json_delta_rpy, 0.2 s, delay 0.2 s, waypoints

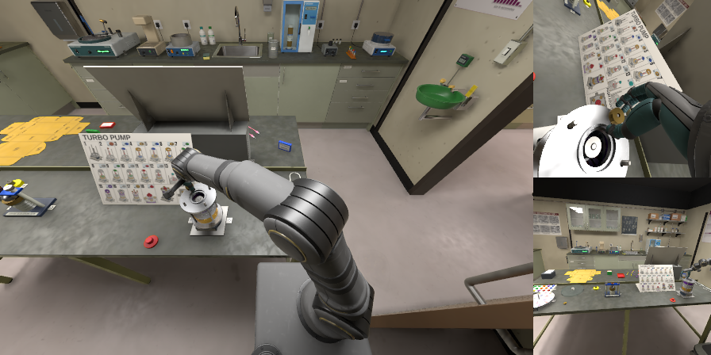R 388 427 200, 3 2 -100, 73 68 4, 34, tips 13 16 105, 20 63 105, 5 62 105. Base. Head 0 50. Camera 16 159 688, 64 0 -77, 0 -100 0

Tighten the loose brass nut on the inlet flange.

{"arm": {"position": {"x": 1.8, "y": 0.3, "z": 1.9}, "rotation": {"roll": 0.4, "pitch": -0.1, "yaw": 30.0}, "thumb": {"thumb_x": 0.0, "thumb_y": 1.0, "thumb_z": 0.0}, "index": {"index_x": 0.0, "index_y": 0.3, "index_z": 0.0}, "middle": {"middle_x": 0.0, "middle_y": -0.4, "middle_z": 0.2}}, "base": {"forward": -0.2, "left": 0.0, "turn_left": 0.0}, "head": {"pan": 0.6, "tilt": 0.0}}
